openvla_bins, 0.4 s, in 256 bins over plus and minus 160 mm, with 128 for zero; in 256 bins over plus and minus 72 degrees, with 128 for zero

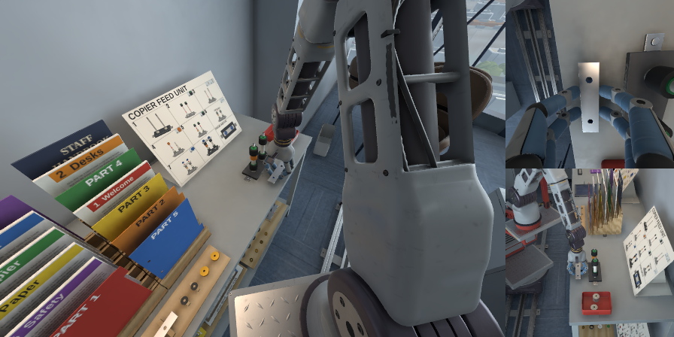R 100 10 743, 0 67 74, -85 -39 35, 26, tips 18 -21 147, 18 21 147, -18 21 146, -18 -21 146. Head -9 47. Camera 574, 0 -68 -73

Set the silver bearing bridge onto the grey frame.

128 127 127 128 128 128 13 128 145 120 128 105 115 128 105 115 128 151 115 128 128
